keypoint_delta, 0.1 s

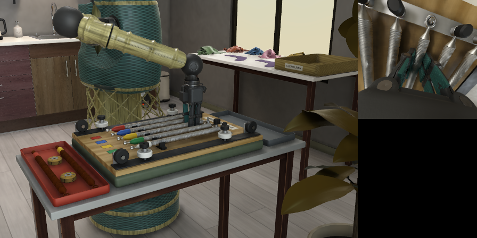R 48 469 1489, 0 100 0, 53 0 -85, 21. Base. Camera 556, 0 29 96, 100 1 0

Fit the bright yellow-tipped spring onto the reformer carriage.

R501500500492501511506501489
